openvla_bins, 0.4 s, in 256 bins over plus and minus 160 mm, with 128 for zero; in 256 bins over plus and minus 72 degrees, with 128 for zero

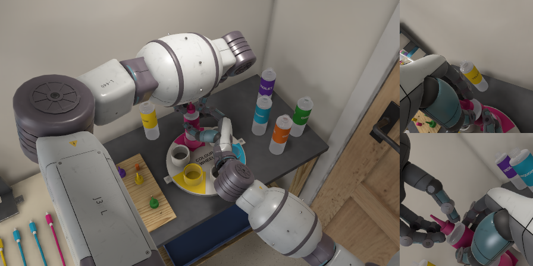R -16 -41 1045, -78 -36 52, 61 -64 47, 39, tips 22 28 153, 34 88 154, 9 88 154. L -26 -80 1006, 3 58 81, 100 3 -6, 21, tips 21 -37 154, 34 -77 155, 9 -79 155. Base. Camera 1757, -1 -59 -81

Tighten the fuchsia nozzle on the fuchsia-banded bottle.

128 128 128 128 128 128 52 128 128 128 128 128 128 128 128 128 128 128 128 128 139 144 1 131 102 116 126 140 123 127 139 122 128 128 128
